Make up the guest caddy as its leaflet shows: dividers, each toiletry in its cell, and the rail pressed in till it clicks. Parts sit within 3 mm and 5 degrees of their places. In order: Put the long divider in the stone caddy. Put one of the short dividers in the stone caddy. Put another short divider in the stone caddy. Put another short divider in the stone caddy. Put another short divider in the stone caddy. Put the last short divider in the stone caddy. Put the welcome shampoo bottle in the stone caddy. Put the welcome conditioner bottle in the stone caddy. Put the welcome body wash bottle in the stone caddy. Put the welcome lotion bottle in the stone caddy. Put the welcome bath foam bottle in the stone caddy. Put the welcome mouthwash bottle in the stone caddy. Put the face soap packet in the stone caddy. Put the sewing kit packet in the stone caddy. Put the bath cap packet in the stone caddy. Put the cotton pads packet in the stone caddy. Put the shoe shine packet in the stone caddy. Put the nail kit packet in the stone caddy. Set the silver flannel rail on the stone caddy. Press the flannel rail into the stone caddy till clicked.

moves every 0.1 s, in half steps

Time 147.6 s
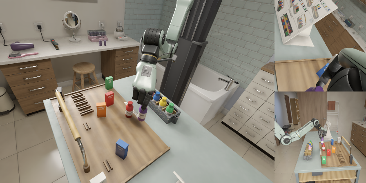C537 R517592357499600498479498402008t520536649i521573650m509554576r486551567e555568458

R503458594503502497500
R503458594503502497500
R508462594
R513468596503502499500
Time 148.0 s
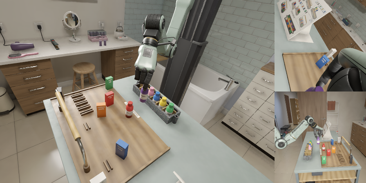C537 R518583378500600498477498403009t520536649i521573650m509555576r486551567e558574469

R517472598
R519476599503502499500
R519488597503502497500
R518500594503502497500
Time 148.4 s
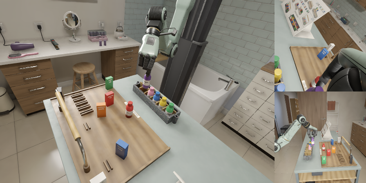C537 R522579400500600498475498403009t520536649i521573650m509555576r486551567e564578482

R515520577
R511536558
R507544534
R502540514
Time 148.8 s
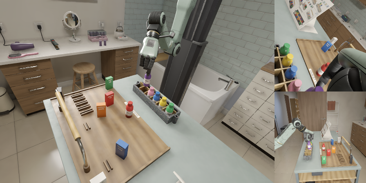C537 R525587411500600499475499403009t520536649i521573650m509555576r486551567e572580494

R501524503503502499500
hold
hold
hold
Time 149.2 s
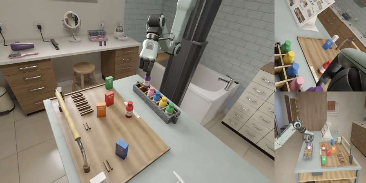C537 R525589411501600500474500403009t520536649i521573650m509555576r486551567e574580496

R496512498502498501500
R495524498504498502500
R496522498504500502500
R500518500
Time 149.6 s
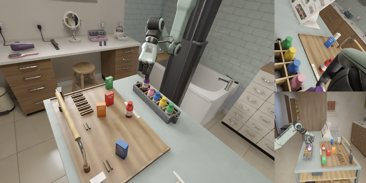C537 R524593411500600502474502403009t520536649i521573650m509555576r486551567e574580496

R502524501
R502536501
R502544501
R500544500
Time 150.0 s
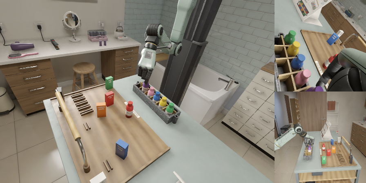C537 R524601411500600502474502403009t520536649i521573650m509555576r486551567e577580499

R500534500
R500522500
hold
R500502500
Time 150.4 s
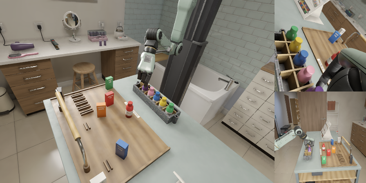C537 R524605411500600502474502403009t520536649i521573650m509555576r486551567e578580501

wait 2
Rt501505499i500495499
Rt501500500i500499500
Rt500499500i500501500
hold
Rt500499500i500501500
Ri500501500
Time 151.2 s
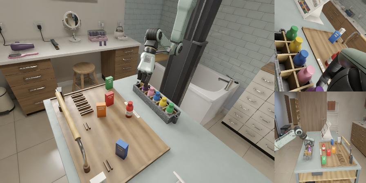C537 R524605411500600502474502403011t520534649i521575650m509555576r486551567e578580501

Rt500495500i499506500m500500501r500500501
Rt500494500i499507500m500501504r500498506
Rt500496500i499506500m500498508r500497508
Rt500499500m500496507r500497508
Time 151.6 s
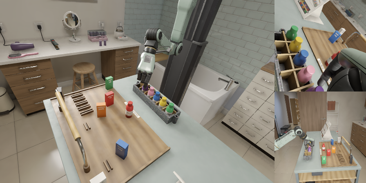C537 R524605411500600502474502403020t519529649i520582650m509553582r486549574e578580501

Rm499498507r500499506
Rm499500506r500500504
hold
hold
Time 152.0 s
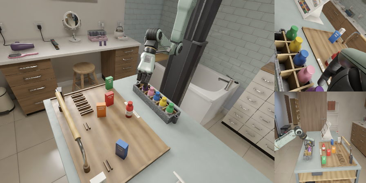C537 R524605411500600502474502403019t519529649i520583650m508552589r486548579e578580501

R500484500r500500501
R498470499
R492468488
R486472472
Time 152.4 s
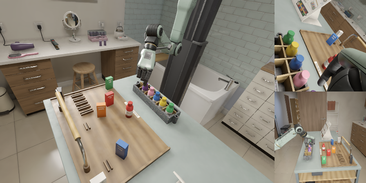C537 R523600409500600502474502403019t519529649i520583650m508552589r486548580e576580499

R475478449500504500500
R464484429498506499500
R460490418498508499500
R460496414497510501500
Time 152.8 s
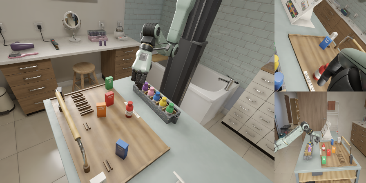C537 R515597393500600501469502405019t519529649i520583650m508552589r486548580e567578486

R460498414497508501500
R459498415497508501500
R459500422497506501500
R464504431497504501500
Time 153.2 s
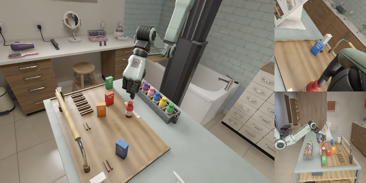C537 R507597377501600501465501406019t519529649i520583650m508552589r486548580e557574471

R472506450
R484506468
R493504486
R499502497497502501500
